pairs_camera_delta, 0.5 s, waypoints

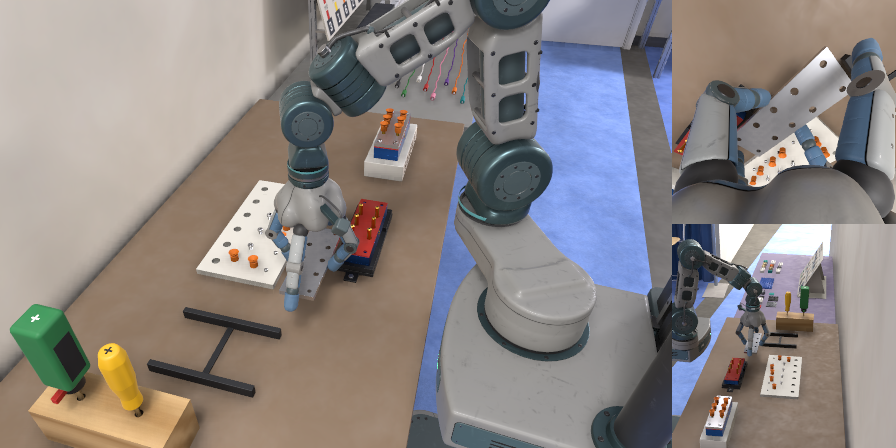R -39 57 842, 0 78 63, -96 -17 21, 50, tips 0 -35 157, 105 0 152, 0 34 157, -105 0 152. Base. Camera 654, -1 -78 -63

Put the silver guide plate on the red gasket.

position x=+72 y=-78 z=+72 rotation rx=+0.3 ry=+0.3 rz=-0.2 grip=-15 thumb thumb_x=+0 thumb_y=+13 thumb_z=-4 index index_x=-4 index_y=+0 index_z=+3 middle middle_x=+0 middle_y=-23 middle_z=-9 ring ring_x=+4 ring_y=+0 ring_z=+3 | base forward=+0 left=+0 turn_left=+0.0
